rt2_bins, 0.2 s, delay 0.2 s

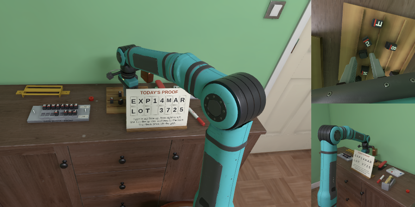R 608 325 58, 0 0 -100, 84 54 0, 31. Camera -249 284 745, 76 -9 -64, -4 -99 9

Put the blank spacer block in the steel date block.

0 128 128 120 128 128 127 184
